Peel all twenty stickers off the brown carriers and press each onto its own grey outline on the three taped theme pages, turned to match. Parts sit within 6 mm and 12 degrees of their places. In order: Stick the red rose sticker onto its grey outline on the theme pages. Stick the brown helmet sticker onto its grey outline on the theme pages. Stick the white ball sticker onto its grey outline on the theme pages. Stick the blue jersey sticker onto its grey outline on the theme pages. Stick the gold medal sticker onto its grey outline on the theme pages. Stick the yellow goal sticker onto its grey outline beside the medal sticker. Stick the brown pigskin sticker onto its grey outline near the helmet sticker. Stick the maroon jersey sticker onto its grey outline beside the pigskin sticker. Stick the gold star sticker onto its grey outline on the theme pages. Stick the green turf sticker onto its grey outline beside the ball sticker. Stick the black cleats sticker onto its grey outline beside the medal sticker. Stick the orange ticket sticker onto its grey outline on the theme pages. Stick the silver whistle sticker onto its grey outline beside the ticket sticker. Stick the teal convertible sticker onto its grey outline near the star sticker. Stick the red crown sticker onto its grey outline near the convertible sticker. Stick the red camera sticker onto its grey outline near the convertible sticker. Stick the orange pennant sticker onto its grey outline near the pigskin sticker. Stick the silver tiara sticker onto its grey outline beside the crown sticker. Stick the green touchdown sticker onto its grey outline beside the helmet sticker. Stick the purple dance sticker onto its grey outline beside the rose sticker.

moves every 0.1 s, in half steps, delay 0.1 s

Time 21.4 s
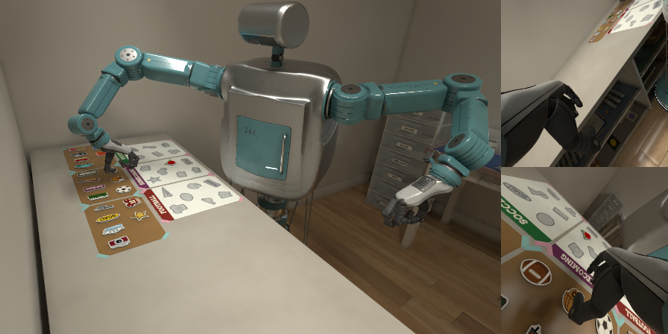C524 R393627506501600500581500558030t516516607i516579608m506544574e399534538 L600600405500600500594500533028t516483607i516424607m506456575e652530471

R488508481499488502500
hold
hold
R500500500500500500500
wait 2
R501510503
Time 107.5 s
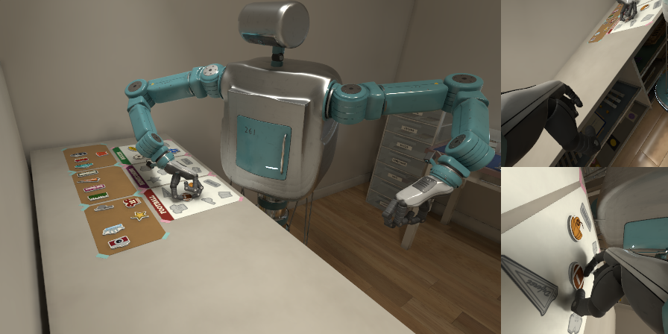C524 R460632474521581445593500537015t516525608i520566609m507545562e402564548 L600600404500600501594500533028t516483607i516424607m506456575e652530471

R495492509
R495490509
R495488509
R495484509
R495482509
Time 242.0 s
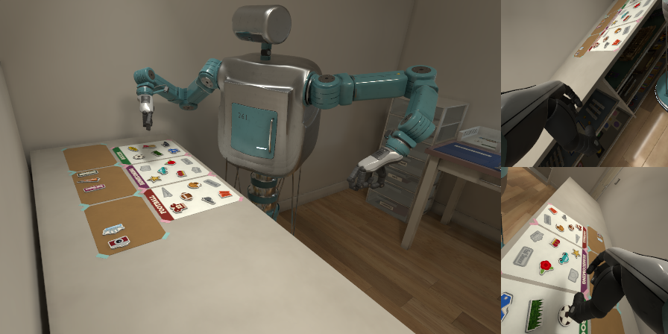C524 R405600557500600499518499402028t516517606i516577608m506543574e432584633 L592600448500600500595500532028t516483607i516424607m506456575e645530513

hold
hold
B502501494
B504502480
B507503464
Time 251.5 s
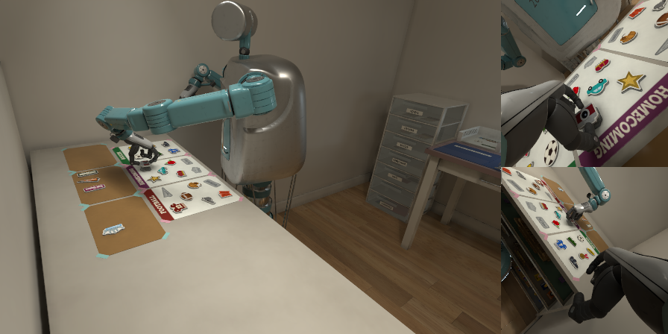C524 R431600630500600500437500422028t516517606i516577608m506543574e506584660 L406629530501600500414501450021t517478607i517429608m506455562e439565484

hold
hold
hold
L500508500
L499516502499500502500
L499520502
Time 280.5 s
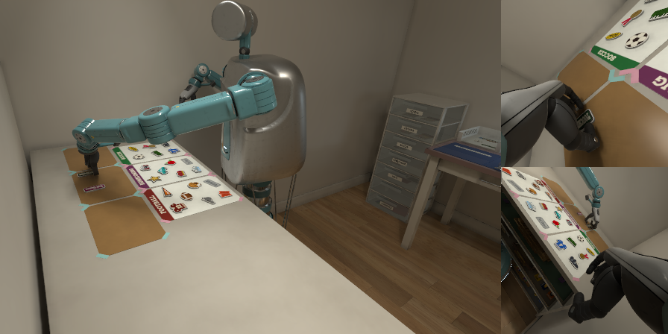C524 R431600630500600500437500422028t516517606i516577608m506543574e506584660 L364633514499600501560501420021t517479607i517428608m506456574e441567469

L499506502
hold
Li500499500
Lt500500499
Lt500497499i500503500
Lt501491500i501506500
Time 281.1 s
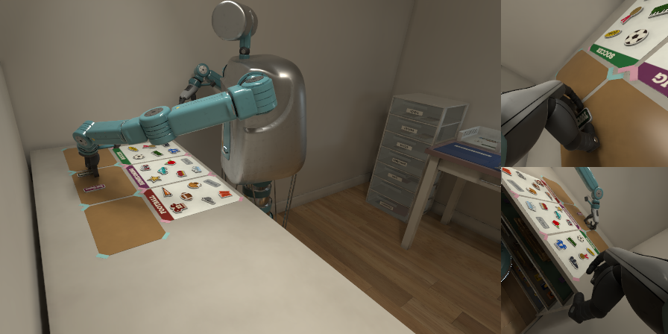C524 R431600630500600500437500422028t516517606i516577608m506543574e506584660 L364634514499600501559501420021t517478606i517429607m506456574e441568470

Li500502500
Lt500496499i500504499m500500499
Lm500500497
L499500502t500498498i501505498
L500498500t500496499m500500497
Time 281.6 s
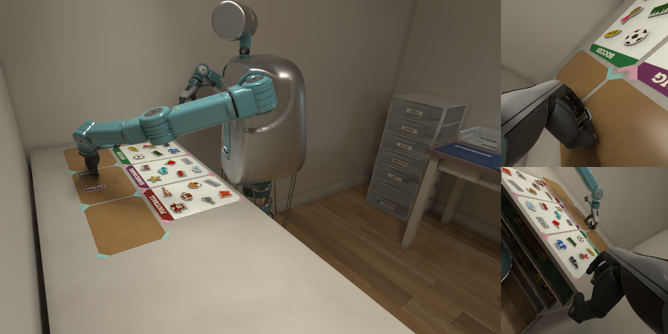C524 R431600630500600500437500422028t516517606i516577608m506543574e506584660 L364634514499600500559501420014t517474606i517433607m506456572e441568469

L500494500t501494498i501505498m500500497
L500494500t501493498i501506498m500500497
L500494500i501507498m500500497
L502494501t500492497i501508497
L503494503t500491497i501509497m500500498
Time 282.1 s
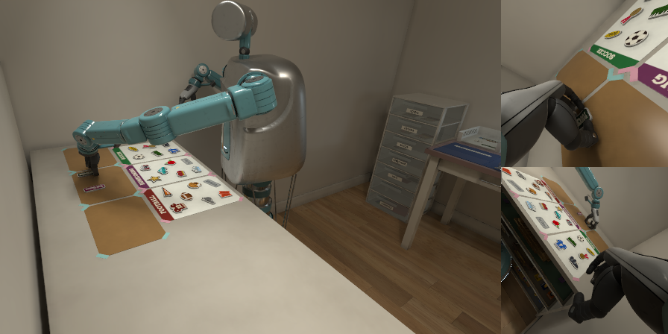C524 R431600630500600500437500422028t516517606i516577608m506543574e506584660 L364633514499600500560501420013t517473606i518433608m506456568e441567469

hold
L503494503t501490496i502510495m500500498
L505494504
L502496501t502488495i502512495
L500496500
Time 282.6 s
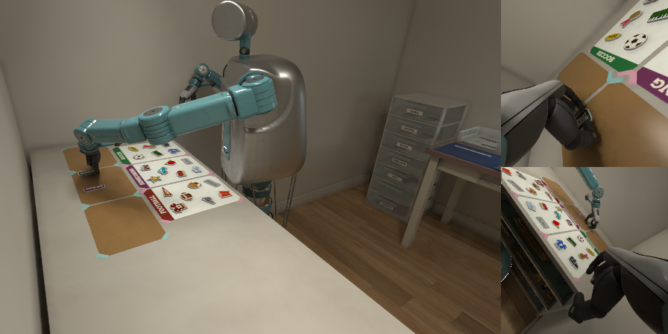C524 R431600630500600500437500422028t516517606i516577608m506543574e506584660 L365632515499600500559501420013t517473607i517434608m506456565e441567467

L500492500t501487495i502512495m500499499
L500488500
L500482500
L503476499500502500500e496480486
L511478493500508500500e497484478
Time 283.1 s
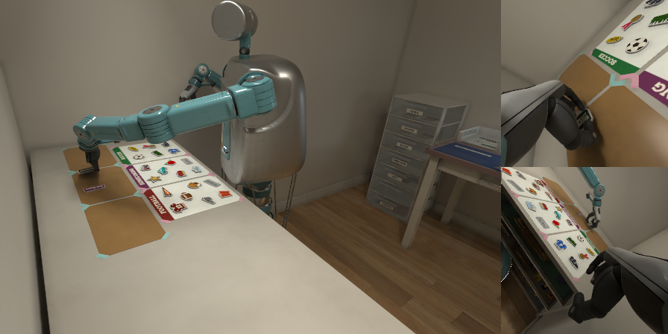C524 R431600630500600500437500422028t516517606i516577608m506543574e506584660 L365629515499600500559501420013t517473607i517434608m506455564e441565466

L523482489500516500500t501487494i502513494m500500499e502494469
L547486487500526500500e512496447
L567486483500534500500
L580488483501538498500
L584488485501538498500
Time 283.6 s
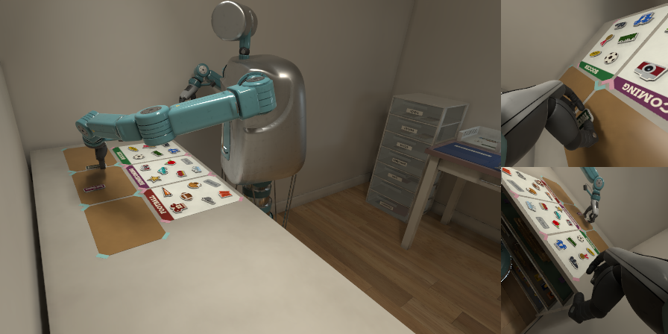C524 R431600630500600500437499422028t516517606i516577608m506543574e506584660 L376624511499600500541501409014t517473607i517434608m506455563e443563454

L589490487501536498500
L594492486501536498500e531496443
L598496486501538498500e531492447
L602496487500538500500e534498450
L610498489500538500500e537502454
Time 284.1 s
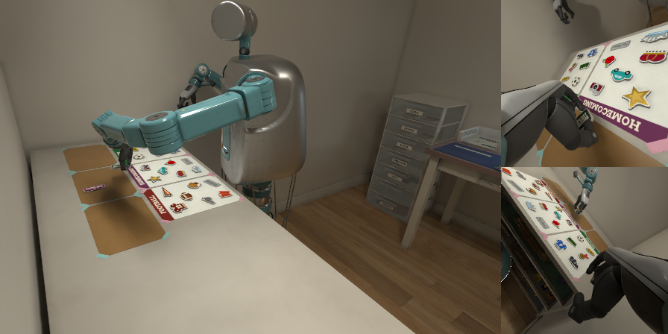C524 R431600630500600500437499422028t516517606i516577608m506543574e506584660 L401622507499600501507501400014t517473607i517434608m506455563e451562438

L613500491499538497500e536500457
L619502493499536497500e537502460
L625504493501536498500e539502461
L630506492501538498500e540502463
L634506494501538498500e538504469
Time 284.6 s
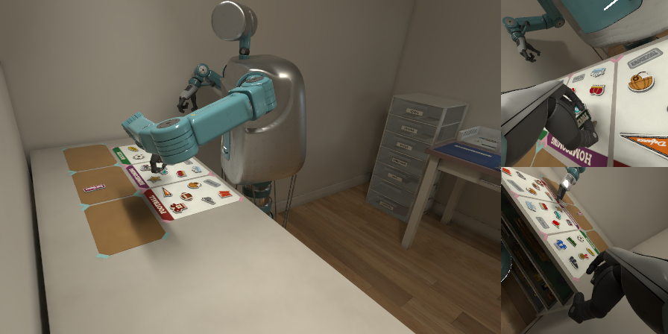C524 R431600630500600499437499422028t516517606i516577608m506543574e506584660 L433622505499600500474500404014t517473607i517434608m506455563e462562426

L639508496499538497500e537506473
L641510496499536497500e533508478
L628510498501530498500e529508485
L612510501501524498500
L590508502501518498500
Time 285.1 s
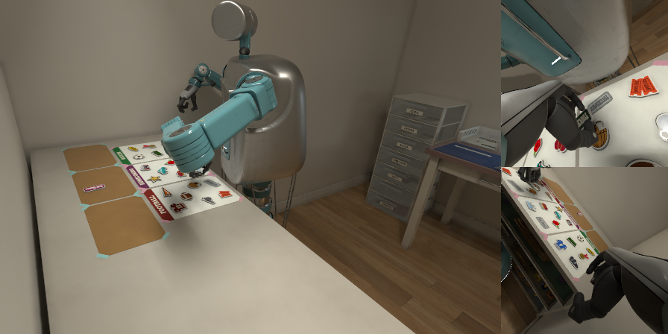C524 R431600630500600500437500422028t516517606i516577608m506543574e506584660 L468624504499600501445500416014t517473607i517434608m506455563e472563419

L568506505501512498500
L537504504
hold
L500500500
hold
hold
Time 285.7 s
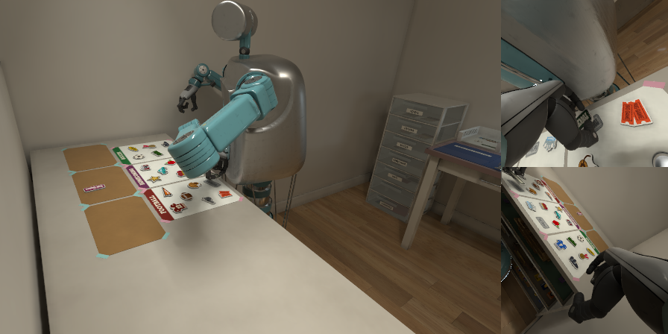C524 R431600630500600500437500422028t516517606i516577608m506543574e506584660 L480625505500600501439501421014t517473607i517434608m506455563e475566418

L501512498498500499500
L501522498
L501526498
L500526500
L500526500
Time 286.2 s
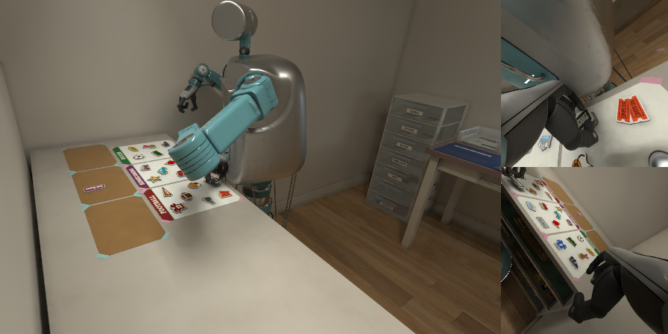C524 R431600630500600500437500422028t516517606i516577608m506543574e506584660 L481630504500600500439500421014t517473607i517434608m506455563e475569418

L500522500
L500516500
L500512500
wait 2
Lt500493498i501507498
L500506500t500499500i500501500
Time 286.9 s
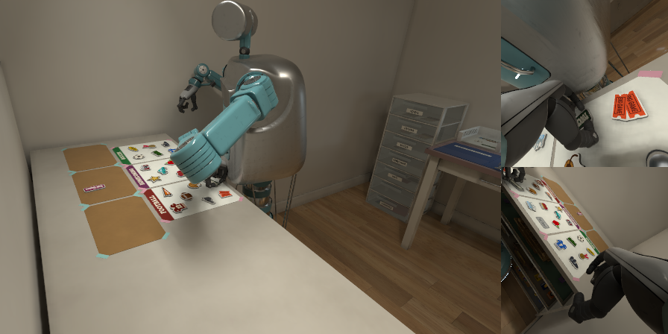C524 R431600630500600500437500422028t516517606i516577608m506543574e506584660 L481633504500600500439500421014t518473607i517434608m506455563e476570419

Lt500501500i500499500
L501502498t500502500i500498500
L501496498t500503500i500497500
L498488499t499503500i499497500
L496484499i499497500m500501504
L492486493m500500506
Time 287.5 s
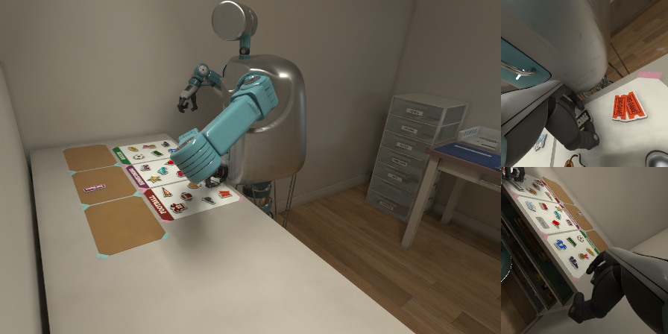C524 R431600630500600500437500422028t516517606i516577608m506543574e506584660 L481633504500600500439500421018t518476607i517431607m506455563e476570419

L481496483m500500506
L471506475m500500506
L479512480m500501505
L492514493
Lm500500502
